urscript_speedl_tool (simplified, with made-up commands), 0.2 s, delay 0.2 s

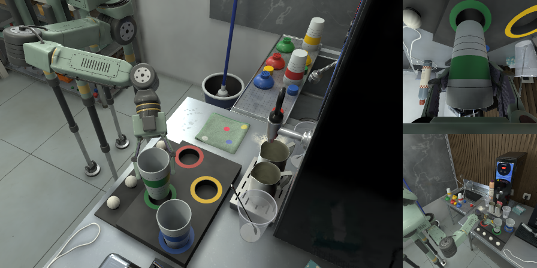R -117 628 453, 13 57 -81, 99 0 16, 73. Base. Camera 1578, 0 73 68, 100 0 0

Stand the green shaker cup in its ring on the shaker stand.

speedl(in_tool([0.070, 0.000, 0.052, 0.00, 0.03, 0.00]), a=5)
rq_move(122)
set_base([0.000, 0.000, 0.00])
